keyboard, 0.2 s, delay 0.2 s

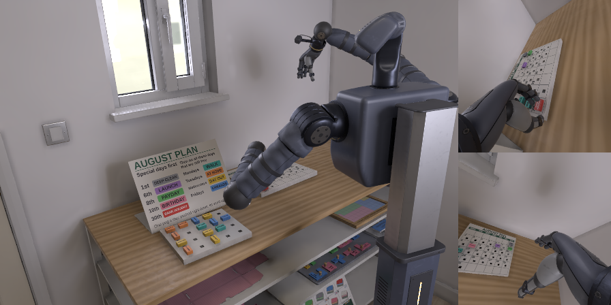R 334 229 1572, 0 100 0, -29 0 96, 96, tips 15 -12 123, 21 106 124, 4 106 125, -13 107 122, -28 104 102. L 126 654 1413, 1 100 7, -26 7 -96, 30, tips 15 -24 125, 24 -70 126, 6 -70 125, -10 -40 66, -22 -39 60. Base. Camera 745, -2 34 94, 100 6 0

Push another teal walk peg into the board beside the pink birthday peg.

L> d14 f1 s44 e13 x1
